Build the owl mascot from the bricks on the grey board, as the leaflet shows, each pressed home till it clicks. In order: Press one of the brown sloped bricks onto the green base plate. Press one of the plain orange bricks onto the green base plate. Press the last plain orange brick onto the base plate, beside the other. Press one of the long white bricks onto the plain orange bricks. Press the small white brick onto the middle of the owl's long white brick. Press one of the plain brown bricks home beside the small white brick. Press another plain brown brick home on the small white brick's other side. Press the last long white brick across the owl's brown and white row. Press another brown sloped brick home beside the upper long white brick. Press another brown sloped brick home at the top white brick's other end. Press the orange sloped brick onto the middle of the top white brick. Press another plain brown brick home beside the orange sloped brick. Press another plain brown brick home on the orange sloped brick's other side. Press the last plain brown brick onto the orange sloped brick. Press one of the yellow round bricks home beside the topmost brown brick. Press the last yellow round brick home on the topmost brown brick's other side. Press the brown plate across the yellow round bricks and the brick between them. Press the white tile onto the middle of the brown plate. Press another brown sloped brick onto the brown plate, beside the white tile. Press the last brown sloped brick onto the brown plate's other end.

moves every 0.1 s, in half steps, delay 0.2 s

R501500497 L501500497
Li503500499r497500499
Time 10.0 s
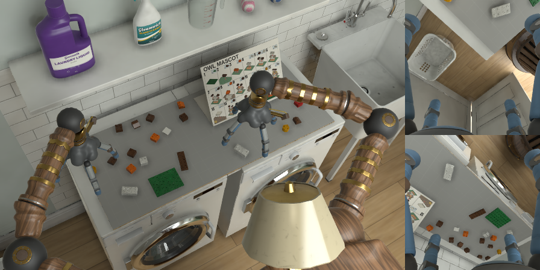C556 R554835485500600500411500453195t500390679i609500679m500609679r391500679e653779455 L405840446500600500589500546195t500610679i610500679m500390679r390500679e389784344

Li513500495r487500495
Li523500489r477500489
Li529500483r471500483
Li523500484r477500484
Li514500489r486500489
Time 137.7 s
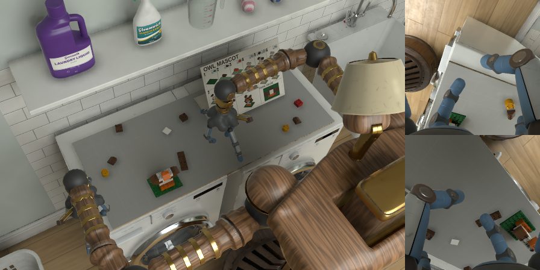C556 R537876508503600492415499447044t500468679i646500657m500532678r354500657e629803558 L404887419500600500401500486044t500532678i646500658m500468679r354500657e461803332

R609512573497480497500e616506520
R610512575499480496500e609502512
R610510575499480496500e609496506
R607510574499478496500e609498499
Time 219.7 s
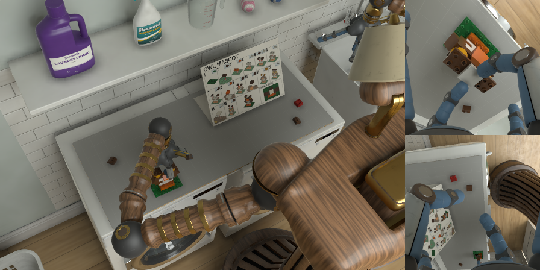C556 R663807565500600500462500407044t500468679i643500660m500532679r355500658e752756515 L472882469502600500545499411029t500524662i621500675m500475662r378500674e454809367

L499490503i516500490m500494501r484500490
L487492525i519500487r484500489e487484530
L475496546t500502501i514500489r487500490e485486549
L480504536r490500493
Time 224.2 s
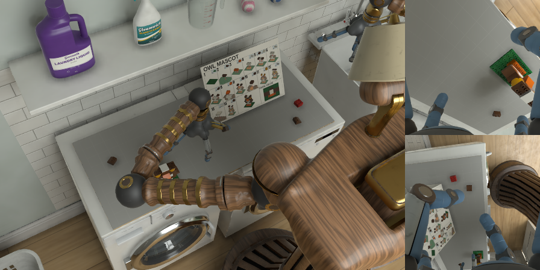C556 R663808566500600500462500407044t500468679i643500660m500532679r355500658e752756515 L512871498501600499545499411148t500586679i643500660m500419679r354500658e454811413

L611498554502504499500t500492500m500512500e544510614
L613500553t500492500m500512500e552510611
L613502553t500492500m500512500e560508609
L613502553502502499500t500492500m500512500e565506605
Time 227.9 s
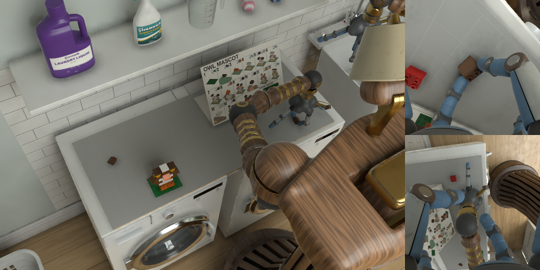C556 R663808566500600500462500407044t500468679i643500660m500532679r355500658e752756515 L627909555500600500541500409029t500524679i645500659m500475679r355500658e547821491

Lt500487492i498500502m500520488r503500502
Lt500479486i494500505m500532479r507500506
L499496498t500477486i491500507m500533478r510500508
L499472498i490500507r508500506
L496444495i493500505r506500504
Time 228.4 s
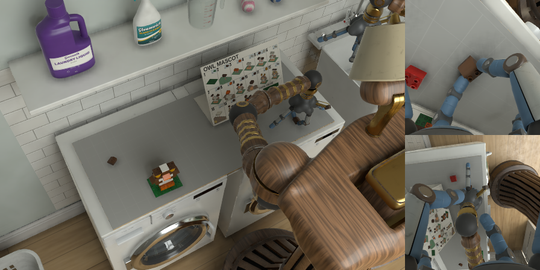C556 R663808566500600500462500407044t500468679i643500660m500532679r355500658e752756515 L627909555500600500541500409025t500522678i640500663m500477678r362500664e546820491

L483416487r503500502e464466512
L465402478i501500499e444462508
L437408464e420472495
L416426452e406484483
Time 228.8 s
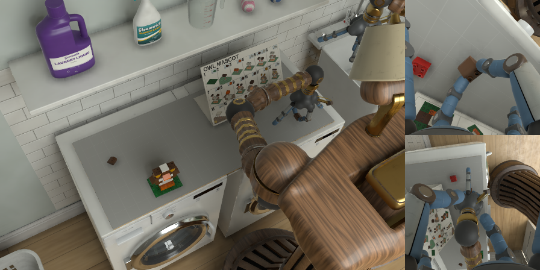C556 R663808566500600500462500407044t500468679i643500660m500532679r355500658e752756515 L625895554500600501541500409025t500522678i627500672m500477678r373500672e538815493

L401444445498498501500e397494471
L396456440e397496463
L395464438e399498456
L392470437e403500448
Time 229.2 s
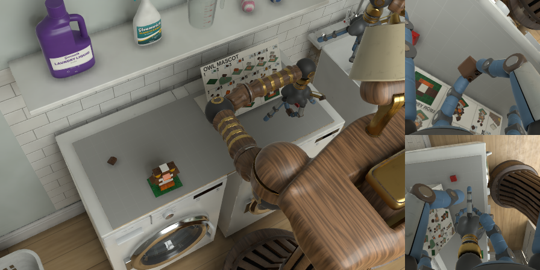C556 R663808566500600500462500407044t500468679i643500660m500532679r355500658e752756515 L606879544501600501541501409025t500522678i624500674m500478678r373500673e514813486

L390476438496498501500e404500441
L390480438e409498436
L390484436e411500429
L390486436496498501500e415498423
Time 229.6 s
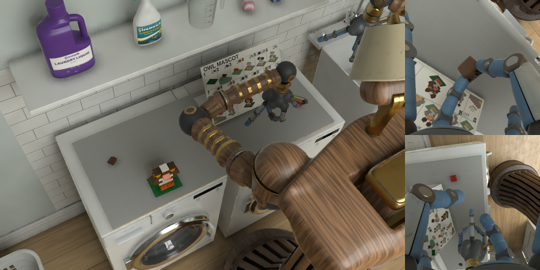C556 R663808566500600500462500407044t500468679i643500660m500532679r355500658e752756515 L583873531501600501542501409025t500522678i624500674m500478678r373500673e492814473

L390488436e413480422
L390488436e411452422
L388490436496498501500e416458412
L387492434e426476400
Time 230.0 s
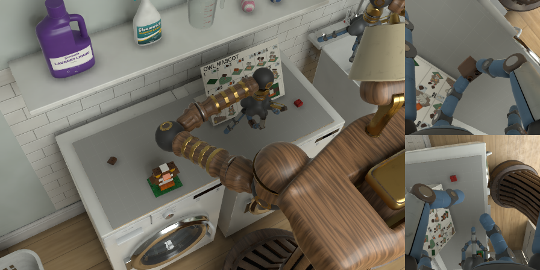C556 R663808566500600500462500407044t500468679i643500660m500532679r355500658e752757515 L559869518501600501543501410025t500522678i624500674m500478678r373500673e472809455

L387494434e434484391
L388494436e444484390
L390494436496498501500e452486389
L390494436e457482386
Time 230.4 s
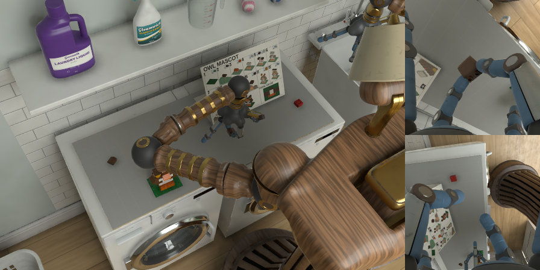C556 R663808566500600500462500407044t500468679i643500660m500532679r355500658e752756515 L535867505501600500543500410025t500522678i624500674m500478678r373500673e457805431

L388494436e462476382
L388496436498498501500e473480382
L390498436e483482386
L392498435e488476388
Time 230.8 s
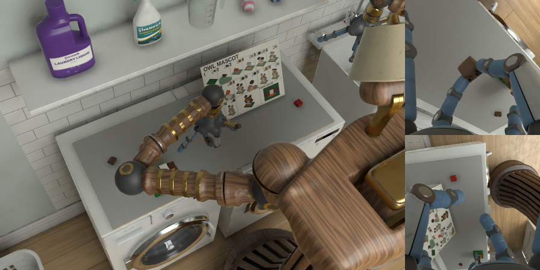C556 R663808566500600500462500407044t500468679i643500660m500532679r355500658e752757515 L511865492500600500544499410025t500522678i624500674m500478678r373500673e449802404

L390498438498498501500e494476392
L390500438e502480398
L392502437e507480407
L395508438e511484412
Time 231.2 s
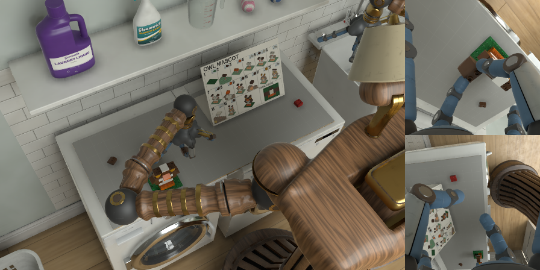C556 R663807565500600500462500407044t500468679i643500660m500532679r355500658e752757515 L487865478501600499545499411025t500522678i624500674m500478678r373500673e448798380

L411522450e512494435
L435534463e512504454
L466540480e509514476
L491538492e504514494
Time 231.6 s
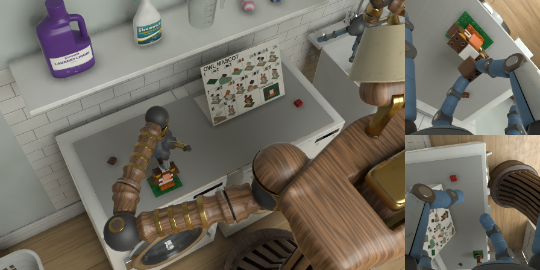C556 R663807565500600500462500407044t500468679i643500660m500532679r355500658e752757515 L466868467501600499545498411025t500522678i624500674m500478678r373500672e450797364

L501524497
hold
hold
hold
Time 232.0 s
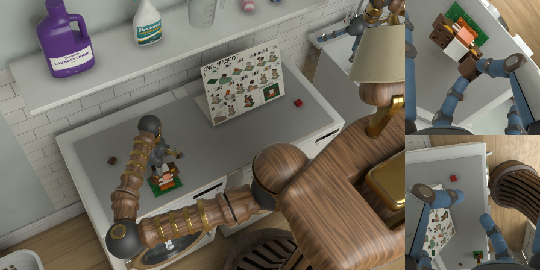C556 R663807566500600500462500407044t500468679i643500660m500532679r355500658e752757515 L463874465501600498545498411025t500522678i624500674m500478678r373500672e451799363

L502500499
hold
hold
L504502499
